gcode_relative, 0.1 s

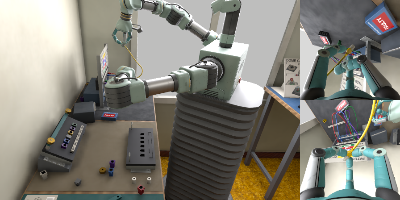R 576 78 396, 25 -6 -97, 24 97 0, 13, tips 0 -16 132, 12 7 132, -13 6 132. L 511 175 126, 44 -41 -80, 6 90 -43, 31, tips 0 -29 102, 18 -11 146, -18 -10 147. Base. Camera -144 1034 697, 42 -77 -48, -87 -50 5

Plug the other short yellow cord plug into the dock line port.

T1 G91 G1 X0.0 Y0.0 Z0.0 A0.0 B0.0 C0.0 S0.0
T2 G91 G1 X0.0 Y0.0 Z0.0 A0.0 B0.0 C0.0 S24.0
T2 M100 (index) -7.1 4.1 1.0
T2 M100 (middle) 7.1 3.8 0.8
